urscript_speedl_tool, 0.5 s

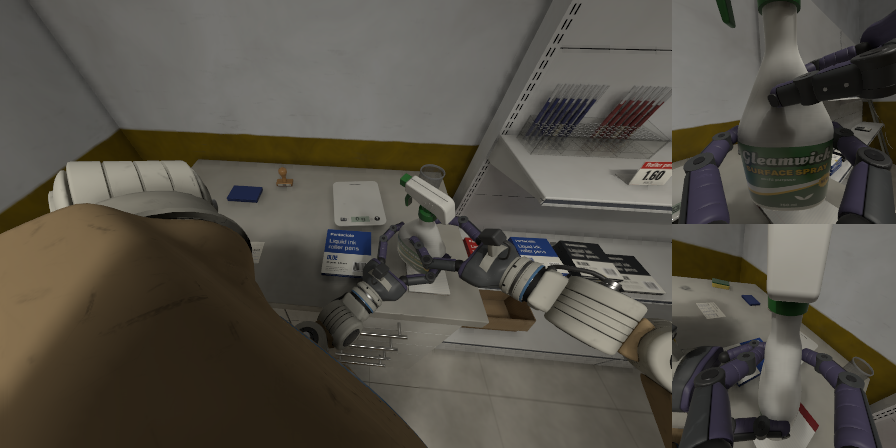R 174 352 287, -55 30 78, 72 -30 62, 39, tips 0 -29 146, 0 26 147. L 178 403 298, 73 -24 64, 66 1 -75, 94, tips 0 57 146, 0 -53 147. Camera 585, 0 76 66, 100 0 0

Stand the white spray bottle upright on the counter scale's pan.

speedl(in_tool([0.000, -0.001, -0.081, 0.00, 0.00, 0.00]), a=5) # right
rq_move(43) # right
set_thumb([0.000, -0.061, 0.001]) # right
set_index([0.000, 0.068, 0.001]) # right
speedl(in_tool([-0.005, -0.028, 0.011, 0.03, -0.03, 0.01]), a=5) # left
rq_move(95) # left
set_thumb([0.000, 0.000, 0.000]) # left
set_index([0.000, 0.000, 0.000]) # left
